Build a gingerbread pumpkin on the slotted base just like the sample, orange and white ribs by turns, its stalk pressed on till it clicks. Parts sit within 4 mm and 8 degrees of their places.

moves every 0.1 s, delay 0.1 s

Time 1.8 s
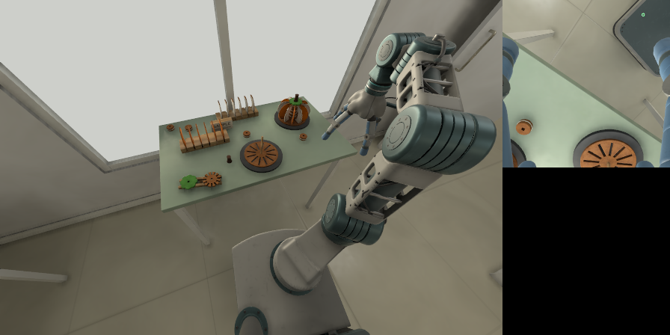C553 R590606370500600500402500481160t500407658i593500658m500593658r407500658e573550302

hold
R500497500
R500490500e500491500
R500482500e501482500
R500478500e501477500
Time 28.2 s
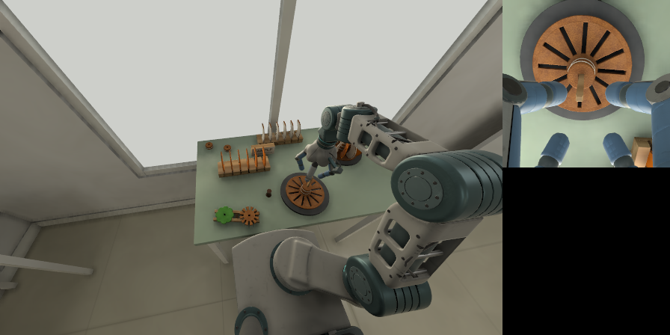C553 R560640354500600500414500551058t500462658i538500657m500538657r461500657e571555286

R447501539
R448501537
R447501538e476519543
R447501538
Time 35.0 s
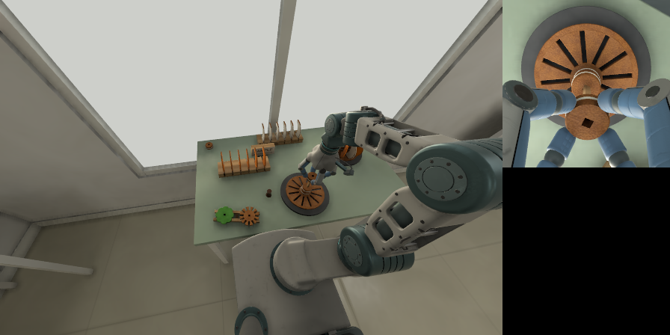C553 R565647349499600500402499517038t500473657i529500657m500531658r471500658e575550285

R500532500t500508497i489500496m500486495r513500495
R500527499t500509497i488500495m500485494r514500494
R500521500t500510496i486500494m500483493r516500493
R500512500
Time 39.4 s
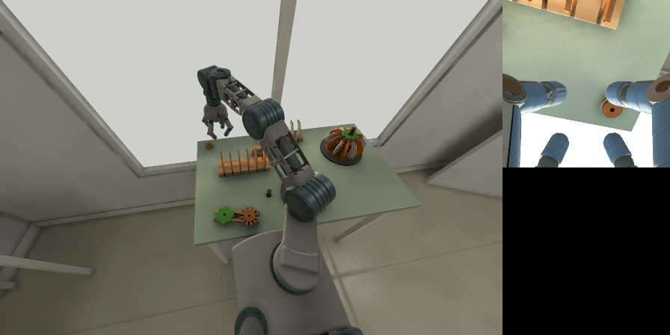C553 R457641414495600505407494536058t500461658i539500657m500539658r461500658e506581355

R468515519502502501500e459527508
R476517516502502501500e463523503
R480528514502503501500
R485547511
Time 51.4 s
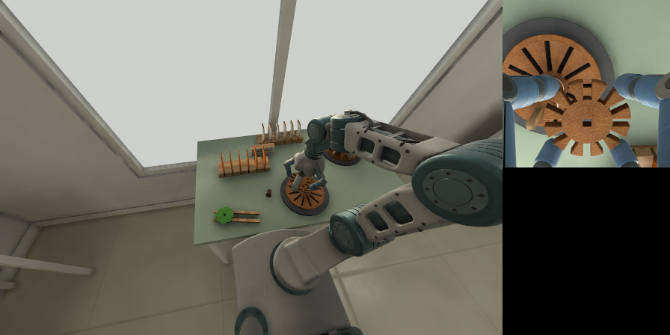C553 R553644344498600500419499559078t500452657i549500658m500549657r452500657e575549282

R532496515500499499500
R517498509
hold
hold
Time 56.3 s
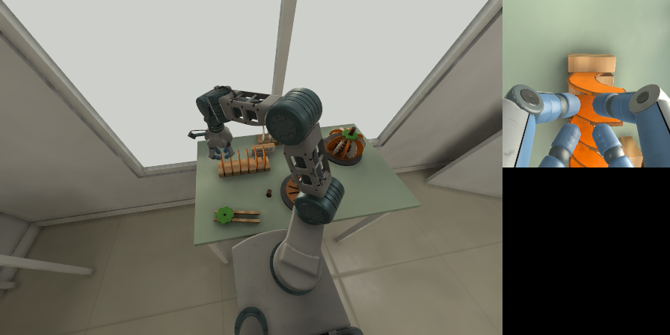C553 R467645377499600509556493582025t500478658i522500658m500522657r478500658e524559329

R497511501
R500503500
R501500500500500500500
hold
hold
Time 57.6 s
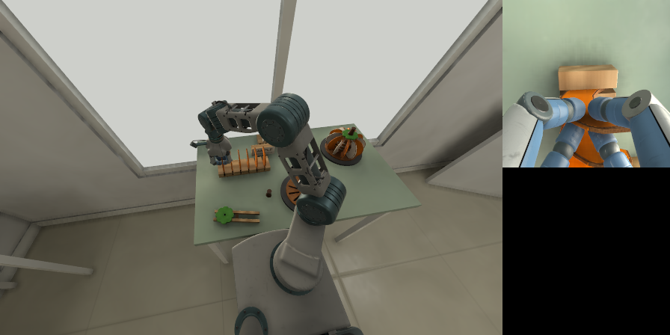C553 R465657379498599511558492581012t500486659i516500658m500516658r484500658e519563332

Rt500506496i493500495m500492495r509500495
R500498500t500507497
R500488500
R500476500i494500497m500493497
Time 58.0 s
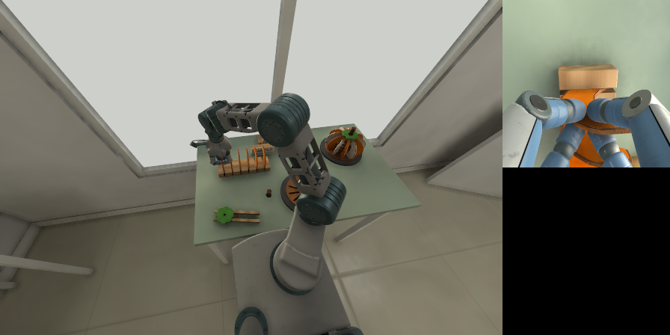C553 R465656379498599511558492581010t500486657i514500657m500515657r485500657e519563332

R500464499500499500500
R501455500500497500500
R503446500499490499500
R509442498499483499500
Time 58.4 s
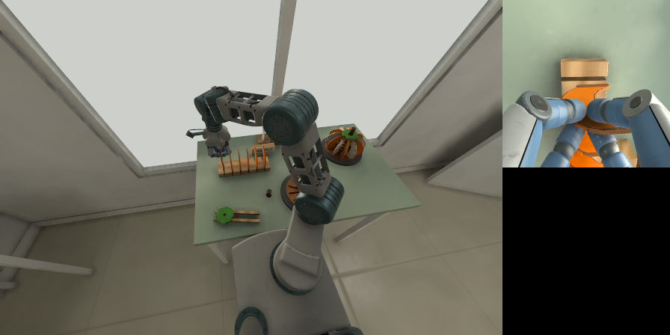C553 R466640379498599511555492583010t500486657i514500657m500515657r485500657e522560329

R526451494500478500500
R545466491500476500500
R558482488500476499500
R562494488500478499500
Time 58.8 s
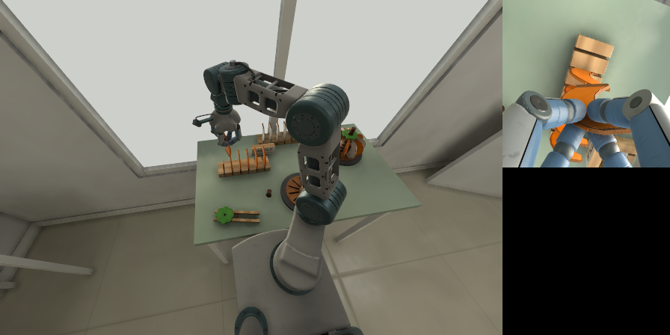C553 R479622376494599510526492596010t500486657i514500657m500515657r485500657e533554324

R564500487499479500500
R565501487499479500500
R565500487499479499500
R563500487500480499500
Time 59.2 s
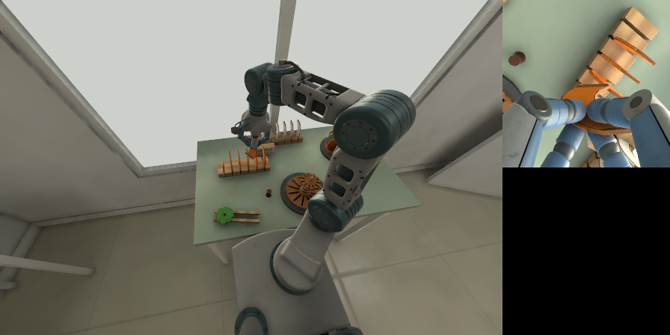C553 R505622371492599508495492600009t500486657i514500657m500515657r485500657e554550312

R563500487500480499500
R564500487499480500500
R564500487499479500500
R564500487499479499500
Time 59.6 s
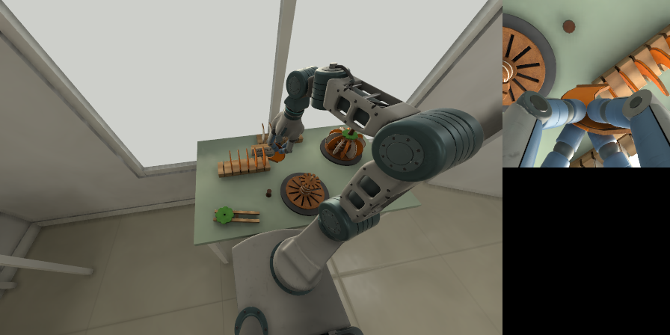C553 R532622366490599505466492594009t500486657i514500657m500515657r485500657e567549299

R563501487500479499500
R563500488500480499500e515500484
R563500488500480499500
R564500486499480499500
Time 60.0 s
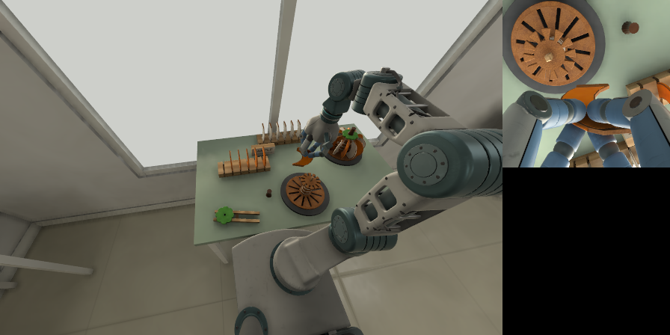C553 R559622360489599502440492579009t500486657i514500657m500515657r485500657e573549289

R563500487500480499500
R560502488500482499500
R547511490500488499500
R529523494499494499500
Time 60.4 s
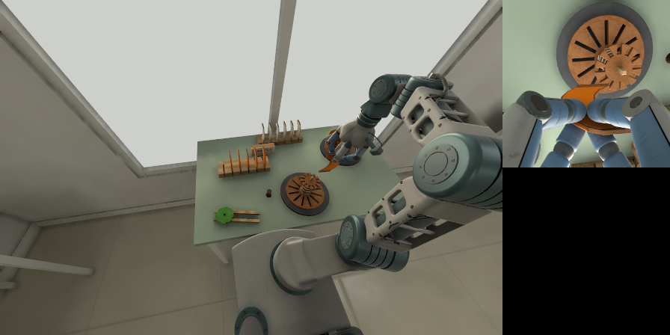C553 R584623355489599499421492560009t500486657i514500657m500515657r485500657e578550286

R509533497
R496540498500499499500
R490543499
R490542499
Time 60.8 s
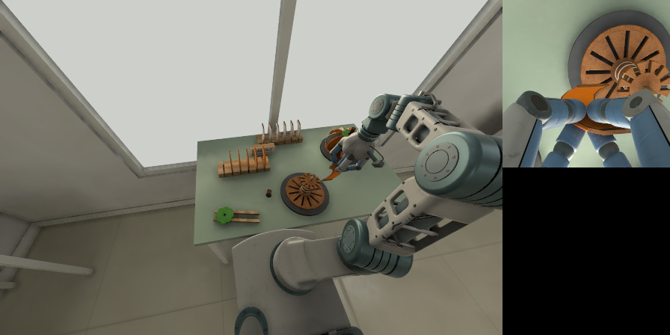C553 R588637353489599498418492557009t500486657i514500657m500515657r485500657e580550288

R492537500
R493531499
R496518499
Rt500505498i495500498m499493497r509500495
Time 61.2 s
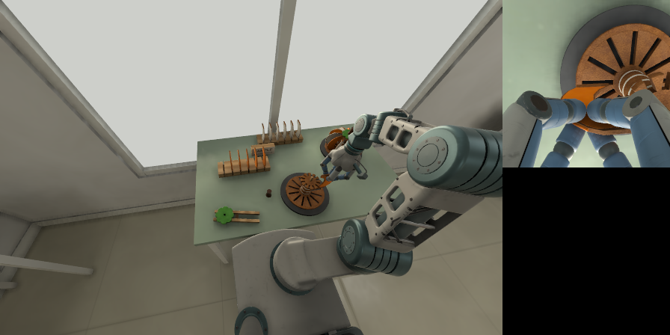C553 R585652353490599498418493557009t500486657i514500657m500515657r485500657e580551292

hold
hold
hold
R495501500500501500500
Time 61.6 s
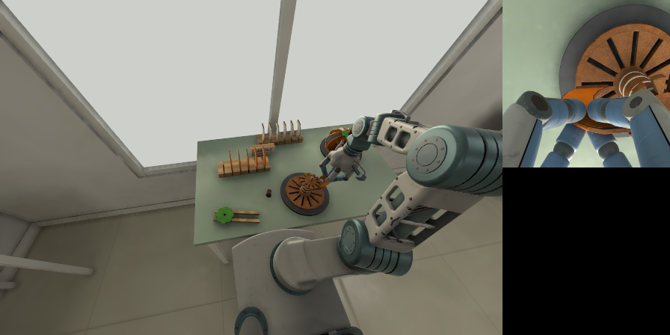C553 R585653353490599498418493557009t500486657i515500657m500515657r485500657e580551293

R492503499500502500500
R493504499
R497504499
R500505500
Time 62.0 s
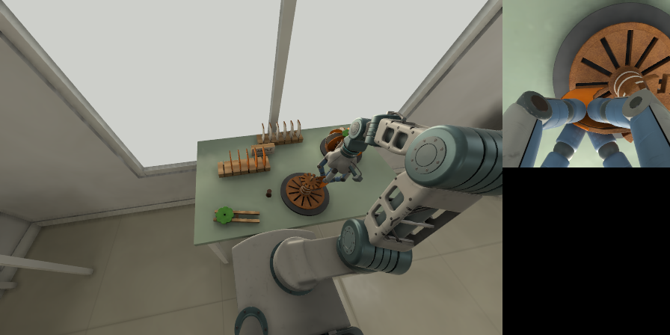C553 R582654352490599498419493559009t500486657i515500657m500515657r485500657e580551293

R500506500
R500504500
hold
hold
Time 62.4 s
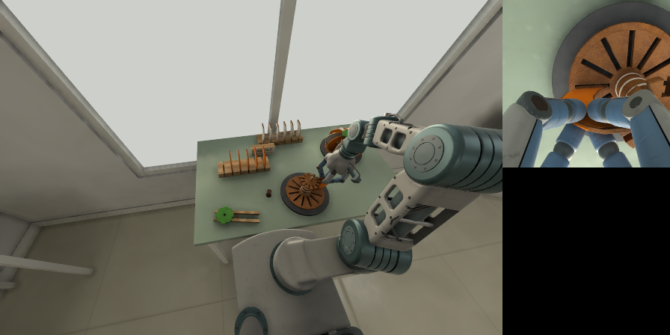C553 R582656352490599498419493559009t500486657i515500657m500515657r485500657e580552294

R500502500
R500504500t500504498i496500498m499495498r506500497
R500504500t500501499i499500499m500498499r502500499
Rt500499500i501500500m500501500r499500500
Rt500497500i503500500m500503500r497500500
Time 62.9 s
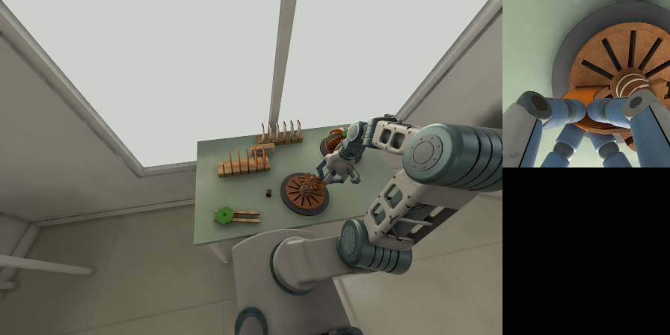C553 R582657352490599498419493559010t500486657i515500657m500515657r485500657e580552294

Rt500495500i505500500m500505500r495500500
Rt500491500i508500500m500508500r492500500
Rt500493500m500506500
Rt500497500i503500500m500503500r497500500
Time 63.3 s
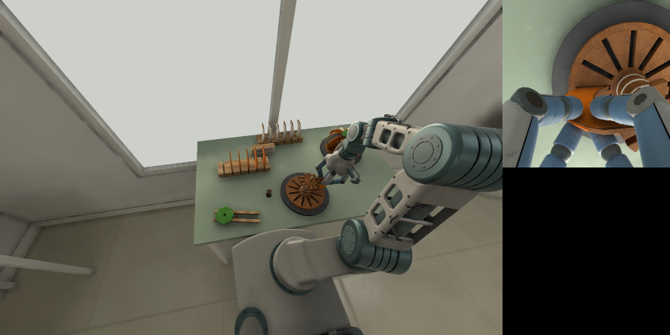C553 R582657352490599498419493559020t500481657i520500657m500520657r480500657e580552294

R500498500
R500487500r501500500
R499473500500501500500
R494460501500504501500
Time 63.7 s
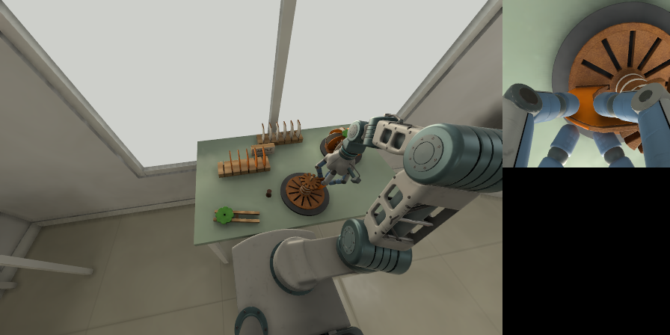C553 R582655352490599498419493559026t500477657i523500657m500523657r477500657e580551293

R486456504500508501500
R467470510499516500500t500504498i495500498m500495498r505500498
R447488515499522500500t500501500i501500500m500501500r501500500
R436498518499525500500t500503499i496500499m500496499r504500499
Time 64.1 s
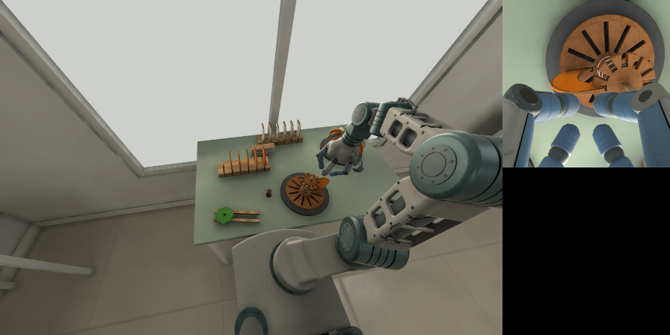C553 R576639355489599500428492568025t500478657i522500657m500522657r478500657e577550288

R435500517500527501500t500503499i495500498m500495498r506500498
R436500517500527501500t500499501i501500501m500501501r499500501
R436500517500526501500r497500501e488502523
R436500518500526501500
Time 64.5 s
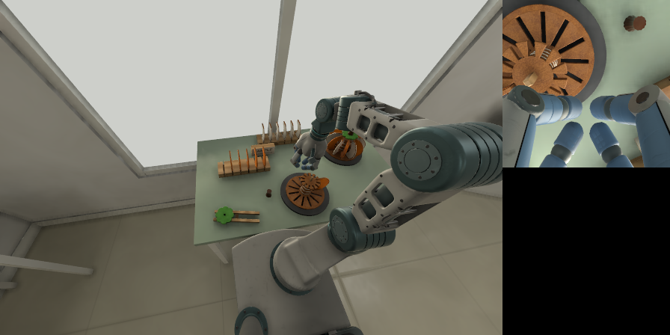C553 R549639362490599503458493590018t500481656i519500655m500518656r483500656e571549294

R437500516500527501500
R436500518501527501500t500499500
R435500518501527500500
R436499517500527500500
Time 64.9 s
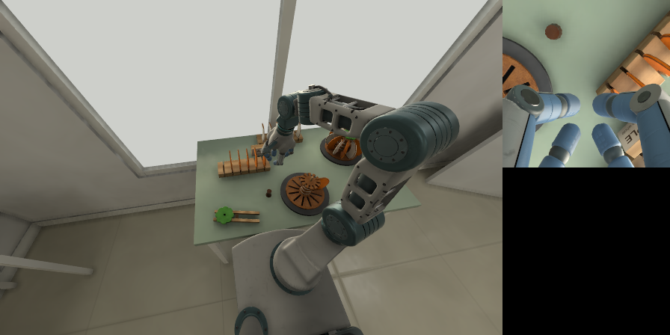C553 R522639369492599507495493600024t500478658i522500657m500522657r478500657e563550306

R436500517500527501500
R437500518501526501500
R438501517501526501500
R442506515501523500500
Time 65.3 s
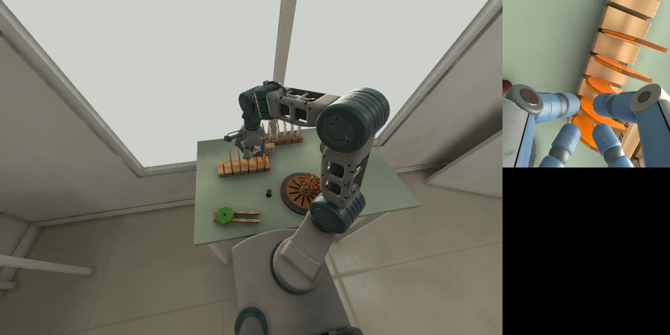C553 R496639376495599509533493594025t500478658i522500657m500522657r478500657e546553319

R451514513500519500500e458515523
R471522508501512501500e474515515
R491525503501505501500
R501517500
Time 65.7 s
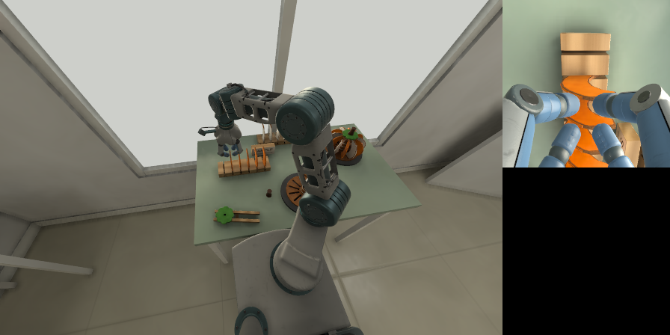C553 R476644381499600510557493582025t500478658i522500657m500522657r478500657e529559329

hold
hold
hold
hold
